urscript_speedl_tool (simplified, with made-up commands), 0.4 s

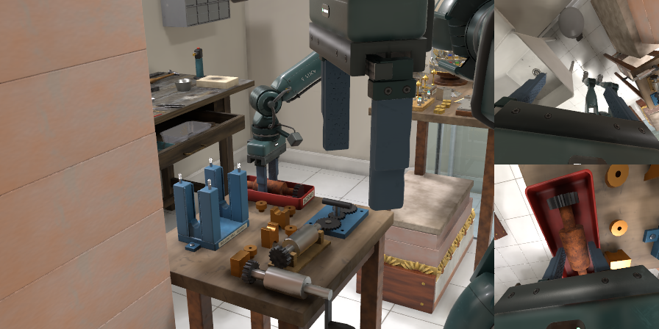R 26 531 1284, -1 100 0, -49 0 -87, 44. L 74 147 399, 0 100 0, -12 0 99, 110. Base. Camera 561, -2 35 94, 100 4 0

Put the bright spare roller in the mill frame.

right: speedl(in_tool([0.000, 0.001, -0.020, 0.00, 0.00, 0.00]), a=5)
right: rq_move(138)
left: speedl(in_tool([0.000, 0.000, 0.000, 0.00, 0.00, 0.00]), a=5)
left: rq_move(0)
set_base([0.000, 0.000, 0.000])
